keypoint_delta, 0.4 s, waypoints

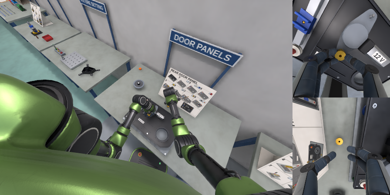R 201 829 473, -1 100 0, -55 -1 -84, 27, tips 0 -21 143, 12 22 145, -12 23 145. L 25 823 343, 0 100 -1, 99 0 -11, 14, tips 0 16 144, 12 -19 146, -12 -13 145. Base. Camera 930, 0 85 53, 100 0 0

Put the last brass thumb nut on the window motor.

R513531500515500501488500500t500494503i500504502m500503502 L500499503486499503514499500t500469482i500531484m500519491 B500500500
